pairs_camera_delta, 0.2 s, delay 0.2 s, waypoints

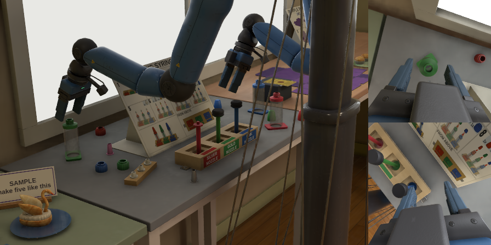R 150 -123 1956, -37 92 13, -42 -29 86, 60. L -361 -31 1798, -32 80 50, 52 -30 80, 69. Base. Camera 1554, -3 -94 -33

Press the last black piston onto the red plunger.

R: position x=-6 y=-15 z=+113 rotation rx=+0.8 ry=+10.9 rz=+5.2 | L: position x=+0 y=+0 z=+0 | base forward=+0 left=+0 turn_left=+0.0
